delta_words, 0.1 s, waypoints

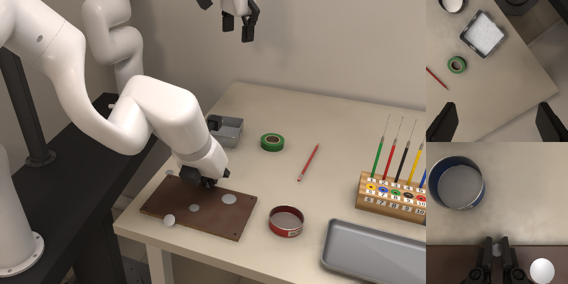R -16 528 656, 18 88 43, 93 0 -38, 11. L 60 296 951, 0 100 -1, -46 1 89, 89. Camera 566, 0 55 83, 100 1 0

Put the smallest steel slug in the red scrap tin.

R down 2 away 4 tipaway 0 L right 0
